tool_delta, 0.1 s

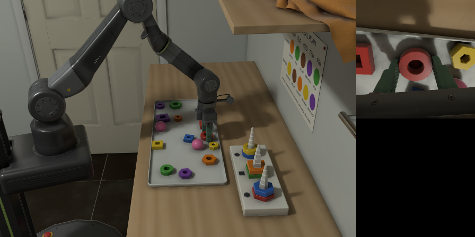R 89 799 1257, 0 100 0, 20 0 -98, 49. Base. Camera 1619, -1 50 87, 100 3 0

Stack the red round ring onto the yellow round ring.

R503506470500500500487
